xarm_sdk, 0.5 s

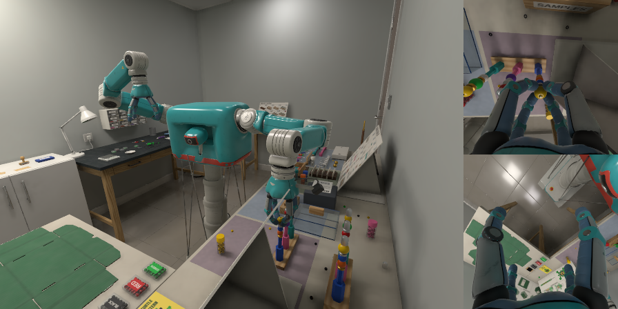R 350 -60 398, 0 0 -100, 0 100 0, 126, tips 0 -73 123, 72 0 123, 0 72 123, -72 0 123. L 434 561 145, 6 0 -100, 65 76 4, 15, tips 0 14 123, 14 0 123, 0 -14 123, -14 0 123. Base. Camera 935 734 496, -80 -52 -29, -53 85 -5
right.set_servo_cartesian([349.6, -60.2, 397.6, 180.0, -0.1, -180.0])
right.set_gripper_position(850)
right.move_thumb(0.0, -72.6, 123.2)
right.move_index(72.4, 0.0, 123.3)
right.move_middle(0.0, 72.4, 123.3)
right.move_ring(-72.4, 0.0, 123.3)
left.set_servo_cartesian([433.8, 561.5, 145.2, 177.7, 2.6, 139.1])
left.set_gripper_position(98)
left.move_thumb(0.0, 13.7, 122.8)
left.move_index(14.4, 0.0, 122.7)
left.move_middle(0.0, -14.3, 122.8)
left.move_ring(-13.7, 0.0, 123.0)
base.move(0.0, 0.0, 0.0)

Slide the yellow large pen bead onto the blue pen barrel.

right.set_servo_cartesian([349.2, -60.3, 397.7, 180.0, -0.1, -180.0])
left.set_servo_cartesian([433.5, 561.4, 142.3, 177.6, 2.6, 139.1])
left.set_gripper_position(97)
left.move_thumb(0.0, 14.8, 122.9)
left.move_index(15.4, 0.0, 122.7)
left.move_middle(0.0, -15.4, 122.8)
left.move_ring(-14.8, 0.0, 123.0)
